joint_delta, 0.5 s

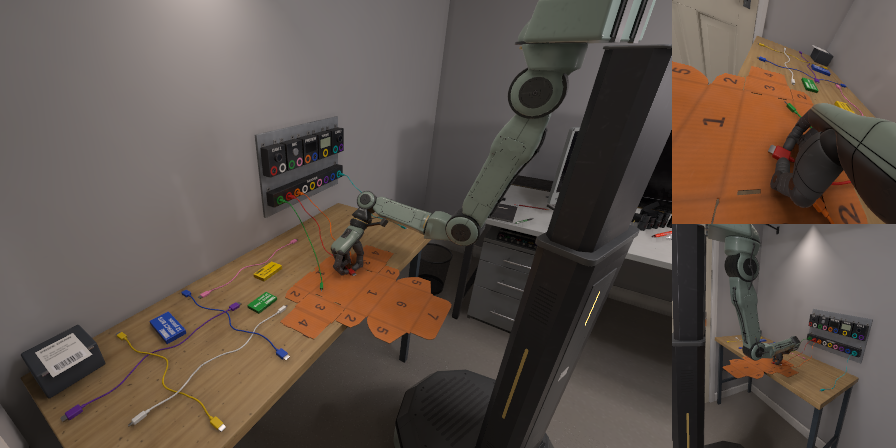R joints -22 9 87 39 -91 -58, 425 294 0, -24 1 -97, 4 100 0, 5, tips 24 40 128, 24 74 130, 8 54 76, -14 51 67. Torso joints 718. Base. Camera -363 879 689, 74 -50 -45, -56 -83 0

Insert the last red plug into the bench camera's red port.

R503452623447573732495t503526484i506474482m500500501r500501500 B500500500
